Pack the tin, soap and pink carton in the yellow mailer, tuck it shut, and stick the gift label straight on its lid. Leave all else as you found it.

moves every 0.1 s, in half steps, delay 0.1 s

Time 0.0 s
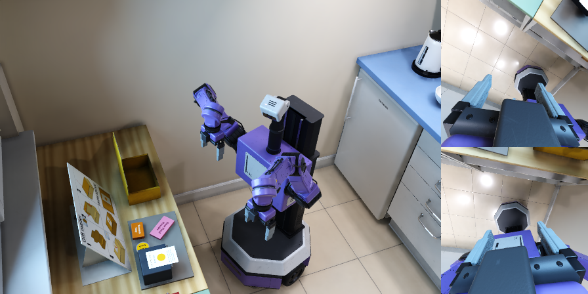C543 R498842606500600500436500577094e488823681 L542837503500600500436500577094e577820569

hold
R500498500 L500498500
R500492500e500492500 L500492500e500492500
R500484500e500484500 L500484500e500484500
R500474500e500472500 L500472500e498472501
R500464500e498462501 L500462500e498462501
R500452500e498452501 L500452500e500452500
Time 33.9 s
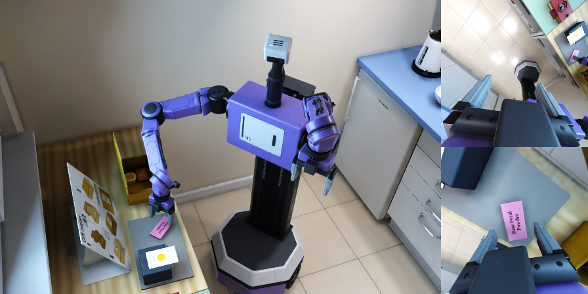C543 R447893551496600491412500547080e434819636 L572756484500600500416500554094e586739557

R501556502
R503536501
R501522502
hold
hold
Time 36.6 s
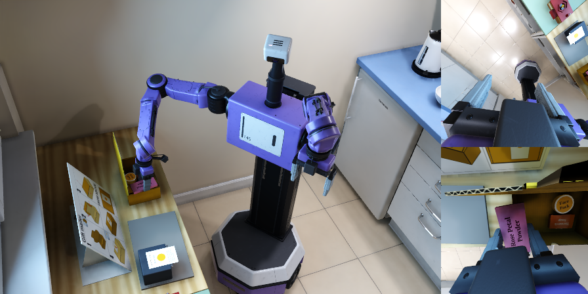C543 R421880595491599495457500590053e439806681 L572756484500600500416500554094e586739557

R471510553
hold
hold
hold
hold
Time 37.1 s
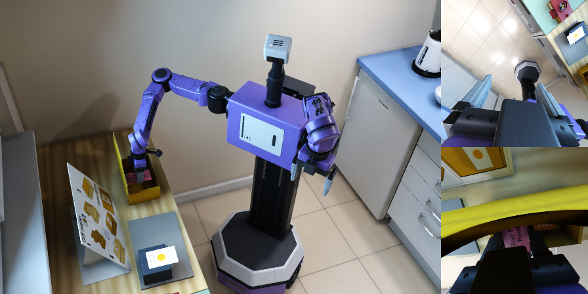C543 R416881604491599496465500594053e441806685 L572756484500600500416500554094e586739557

R498538501
R500576500
R500606500
R500610500
R500594500
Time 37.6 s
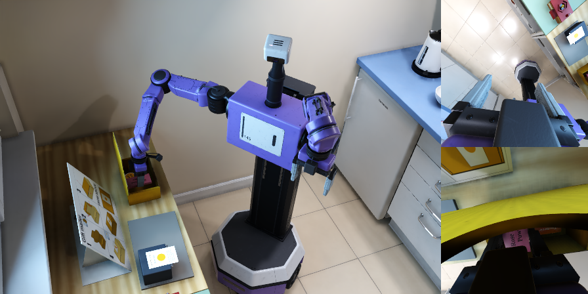C543 R416892604491600497465500594053e439807681 L572756484500600500416500554094e586739557

R501572502
R503544501
R503524501500500500513
hold
R500504500
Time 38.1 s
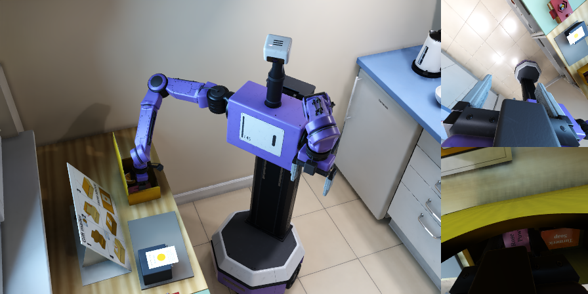C543 R416904604491600497465500594065e438809678 L572756484500600500416500554094e586739557

hold
hold
R500500500
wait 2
R504454502
R508408502
R514370503
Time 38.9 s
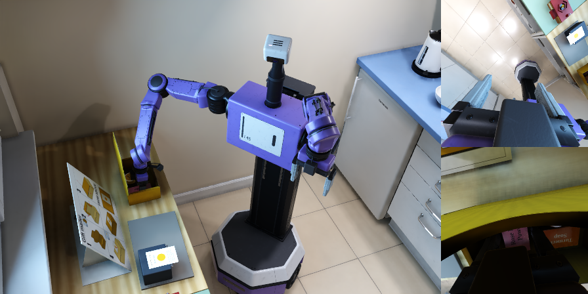C543 R416899604491600497465500594066e439808680 L572756484500600500416500554094e586739557

R522358497500498500495
R542368480500490500500
R562386456498480501489
R586414434499470503500
R600436419499464503482
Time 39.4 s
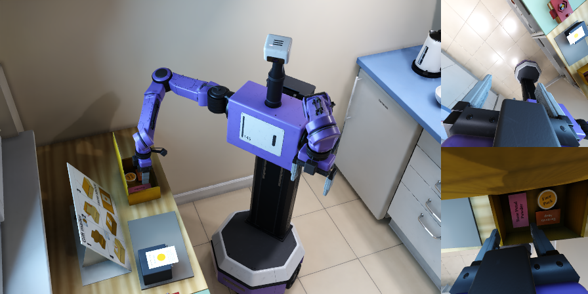C543 R425875599490599495458501591066e441806684 L572756484500600500416500554094e586739557

R609450408499460503500e466506427 Le502500499
R613458406498460501494
R616462404498460501500
R615464402498460501494
R615464402498458501500
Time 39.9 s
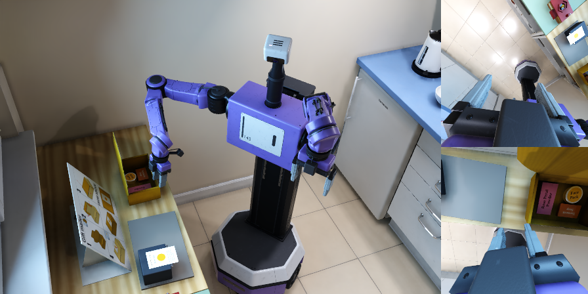C543 R446867581490599492436500576036e434807668 L572756484500600500416500554094e586739557

R615462402497458502494e482504372
R616462404497458502500
R609464408497460502500
R581474434498472501500
R547484462
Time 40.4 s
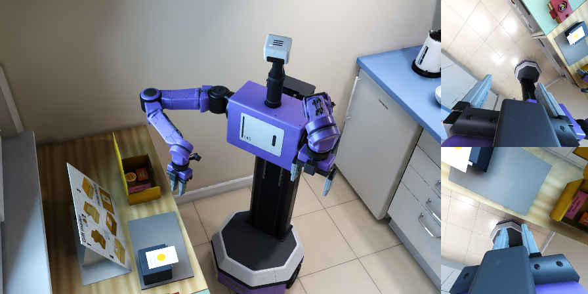C543 R468860563492599488418500557030e432806643 L572756484500600500416500554094e586739557

hold
hold
hold
hold
R502498499
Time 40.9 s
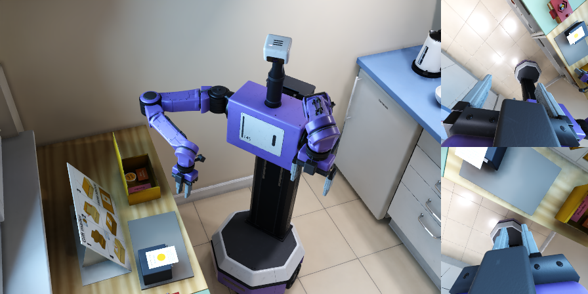C543 R470859561492599488416500555030e432806641 L572756484500600500416500554094e586739557

R502490499e500496500 L502490499e500492500
R501476502e500480500 L500476500e500478500
R501464502e500466500 L500462500e500464500
R501460502e500462500 L500460500e498460501
R500472500e500472500 L501472502
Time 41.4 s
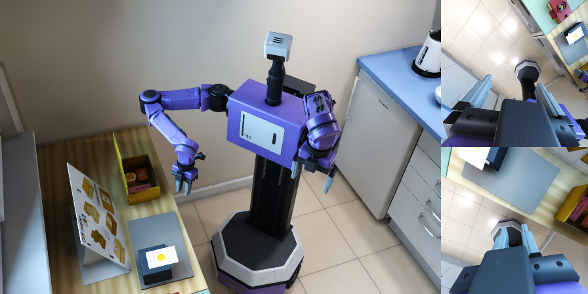C543 R470854561492599488416500555030e432802641 L572752484500600500416500554094e586735557

hold
hold
hold
hold
L500498500
hold
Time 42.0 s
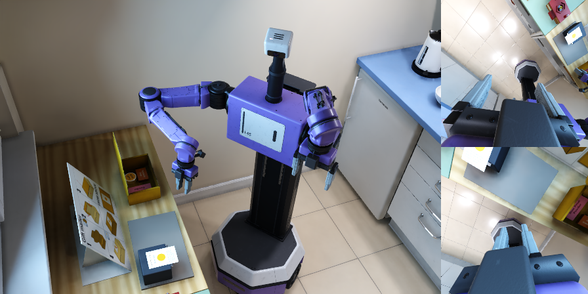C543 R470853561492599488416500555030e432800641 L572750484500600500416500554094e586733557

hold
L497502499
L492510498502502503500
L484522498506506508500
L472536497512512514500e509500492
L459552496515516519500e513502487
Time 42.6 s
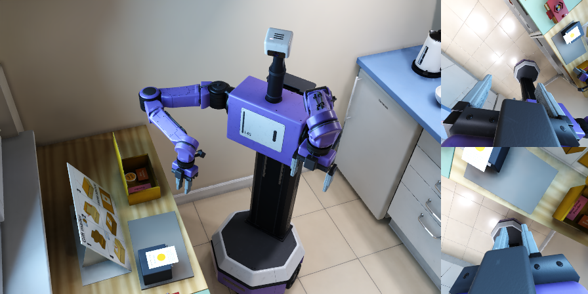C543 R470853561492599488416500555030e432800641 L570752484497600503417496556094e586733557

L446566498518522524500e518502483
L432578502521526532500e518504481
L416586510524530537500e520504480
L402594522526532543500e523504477
L383600534527534547500e526506473
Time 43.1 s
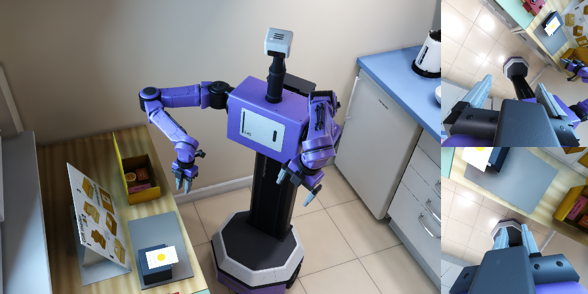C543 R470853561492599488416500555030e432800641 L557767484479596519432471567094e590734553

L370602546525534553500e528508470
L356600550526528557500e526512463
L348592550524516558500e524516457
L345584541523502559500e521522452
L349576529522486558500e517528450
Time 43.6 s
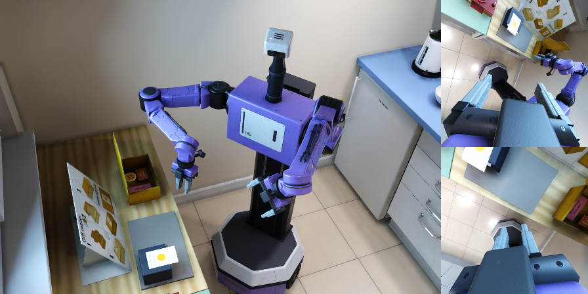C543 R470853561492599488416500555030e432800641 L533785492454580538457443570094e593735548

L352570516521474553500e516532448
L360568506520466549500e517536446
L367568499520458544500e517540443
L379568494518454538500e518544445
L391568491517448532500e521546445
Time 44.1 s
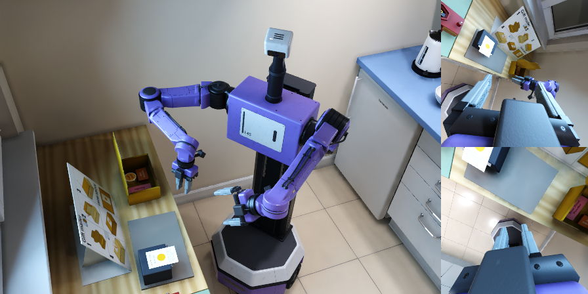C543 R470853561492599488416500555030e432800641 L502800495422552535470420552094e597744535

L405570491517446525500e522548447
L420574491514444517500e525550447
L438578493514442507500e526552449
L455580497514442500500e528554452
L471580500516444492500e529554457
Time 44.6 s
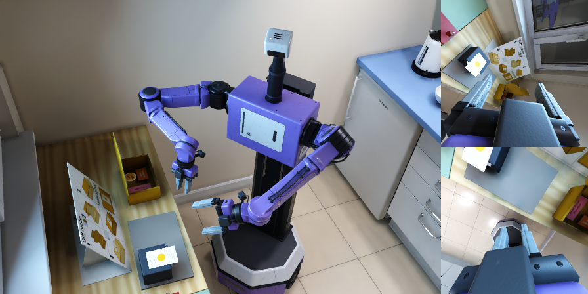C543 R470853561492599488416500555030e432800641 L486814493409540509464412532094e601753525

L488582508518446483500e530558458
L504580514519448478500e529558461
L519578521520450472500e532558465
L533574528519454468500e532556469
L546570537522460464500e532554472
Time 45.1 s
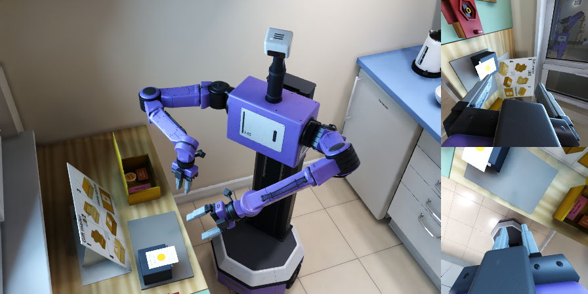C543 R470853561492599488416500555030e432800641 L485828496415551486448415508094e605762519

L559566542521466460500e532552476
L567558547521470460500e530548480
L575552551520474458500e529546483
L580544552520478458500e529542486
L583536553518482459500e528540488
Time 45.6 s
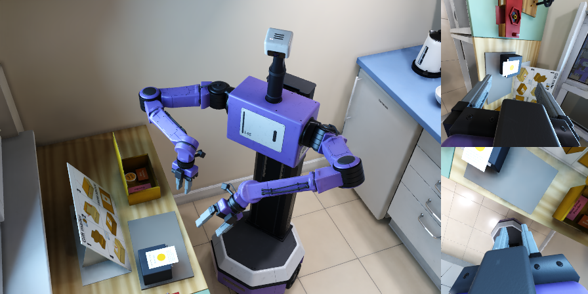C543 R470853561492599488416500555030e432800641 L499841505438575478427434482094e613774514

L583528553518484459500e527540490
L582522551518488462500e524534493
L580516548517490465500e523532494
L575512544515492468500e519526497
L569508538512492471500e519522497
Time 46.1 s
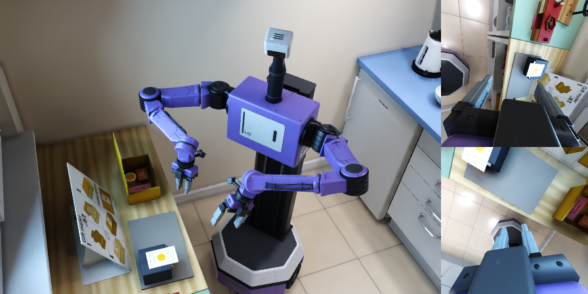C543 R470853561492599488416500555030e432800641 L514845515460590483416456469094e618780512

L561506534511494473500e513516498
L553504529509496477500e513516498
L543502524509496482500e509514499
L532500519507498486500e506514498
L522500512e504508499
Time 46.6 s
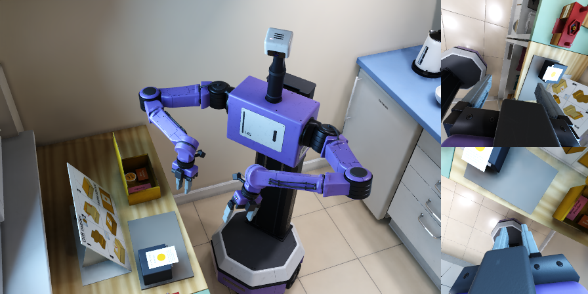C543 R470853561492599488416500555030e432800641 L524846520473596488411471464094e621784512

L513500508
hold
hold
hold
hold
B504500494
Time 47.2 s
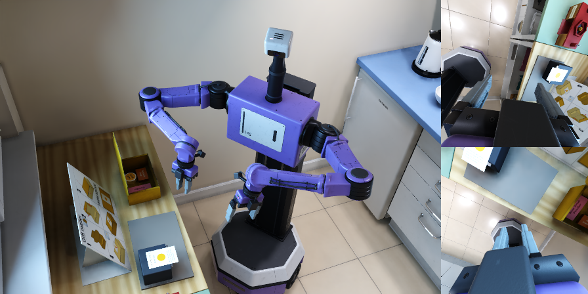C543 R470853561492599488416500555030e432800641 L526846521476596489411473463094e621784512

B513500480
B524499462
R493504497 B533499450
R492504498 L491504497 B538498443
R496502501 L494502499 B540498439
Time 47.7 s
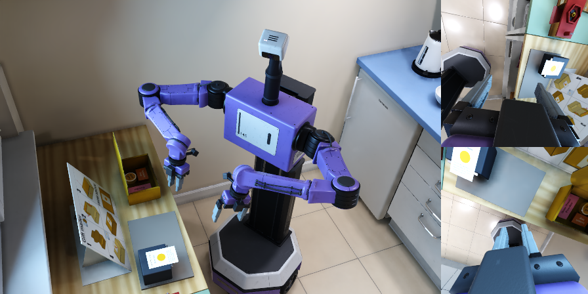C543 R458852565490599488422500563030e429800647 L510845519474596491408473473094e603784500

B538498441
B532499451
B523499464
L506498501500500500500 B512500481
B503500489
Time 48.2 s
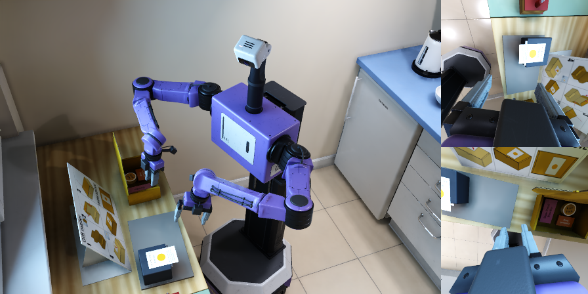C543 R434853573489599491437500577030e423800660 L475846518474596497404474492094e564784480

R509496499 B499500481
R506496501 B499500463
B499500448
L492502503 B500500438
R495502503 L495500503 B500500431
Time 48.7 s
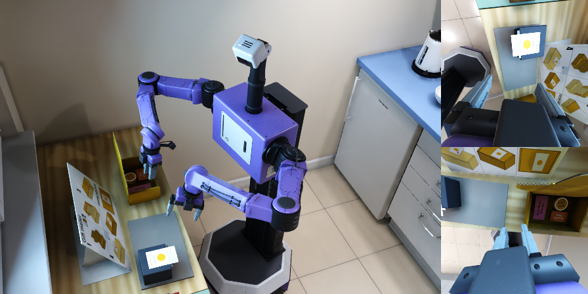C543 R432853586488599492446500584030e431800676 L467846526473596500404473503094e546784479

B500500428
B500500429
B500500434
R500500500 B499500443
B499500455
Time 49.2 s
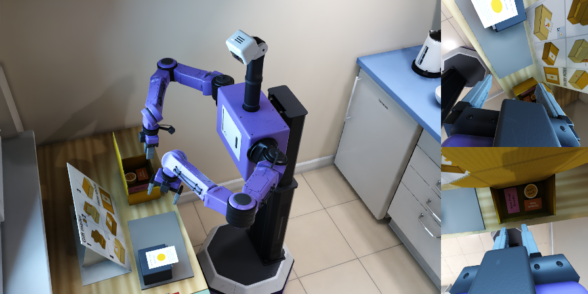C543 R429853616486599495469500595030e451800703 L448846550474596506407473527094e514784483

B500500470
R502498496 L502500496 B500500486
L501500494
R499500496
hold
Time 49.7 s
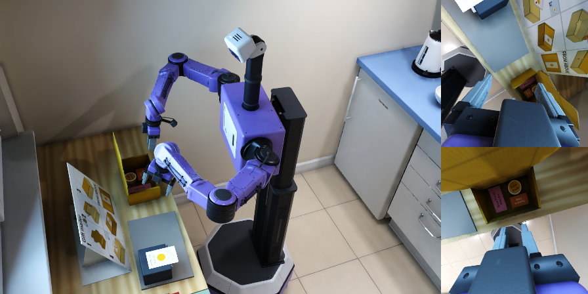C543 R430853624486599496476500597030e456800708 L444846557475596508410473534094e507784485

hold
hold
hold
hold
R473502535491486501494 L488502515508488494489
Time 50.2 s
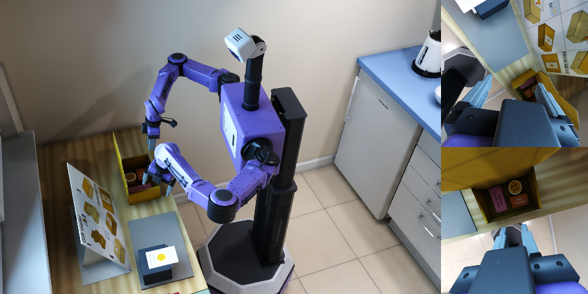C543 R430853624486599496476500597030e456800708 L444846557475596508410473534094e507784485

R446502570481470503487 L478502532517476489478
R423504601472458504500 L468502545523464485500
R416506616467454505494 L462502552527460482489
R411504619467452505500 L462502552528460484500
R413502618467452505496 L460504548528460484490
